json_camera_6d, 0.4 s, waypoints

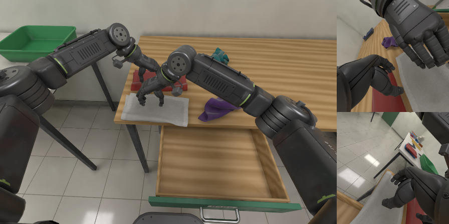R -59 -32 560, 0 61 79, -99 -8 6, 50, tips 13 8 105, 18 70 105, 3 71 105, -10 71 102, -23 73 92. L -69 -121 622, 0 62 79, -100 3 -2, 49, tips 12 -9 105, 18 -70 106, 4 -71 105, -10 -71 102, -23 -72 92. Base. Head 2 52. Camera 1324, 0 -61 -79
{"right": {"position": [-0.059, -0.032, 0.560], "rotation": [-0.104, 0.785, -0.611, -0.995, -0.084, 0.061], "gripper": 0.050, "thumb": [0.013, 0.008, 0.105], "index": [0.018, 0.070, 0.105], "middle": [0.003, 0.071, 0.105], "ring": [-0.010, 0.071, 0.102], "little": [-0.023, 0.073, 0.092]}, "left": {"position": [-0.069, -0.121, 0.622], "rotation": [0.038, 0.785, -0.618, -0.999, 0.030, -0.023], "gripper": 0.049, "thumb": [0.012, -0.009, 0.105], "index": [0.018, -0.070, 0.106], "middle": [0.004, -0.071, 0.105], "ring": [-0.010, -0.071, 0.102], "little": [-0.023, -0.072, 0.092]}, "base": [0.000, 0.000, 0.000], "head": [0.034, 0.906]}

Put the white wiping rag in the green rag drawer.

{"right": {"position": [-0.069, 0.016, 0.628], "rotation": [-0.103, 0.785, -0.611, -0.995, -0.083, 0.061], "gripper": 0.050, "thumb": [0.013, 0.008, 0.105], "index": [0.018, 0.070, 0.105], "middle": [0.003, 0.071, 0.105], "ring": [-0.010, 0.071, 0.102], "little": [-0.023, 0.072, 0.092]}, "left": {"position": [-0.061, -0.066, 0.692], "rotation": [0.037, 0.789, -0.614, -0.999, 0.029, -0.022], "gripper": 0.049, "thumb": [0.013, -0.008, 0.105], "index": [0.018, -0.070, 0.106], "middle": [0.004, -0.071, 0.105], "ring": [-0.010, -0.070, 0.102], "little": [-0.023, -0.072, 0.092]}, "base": [0.000, 0.000, 0.000], "head": [0.034, 0.906]}
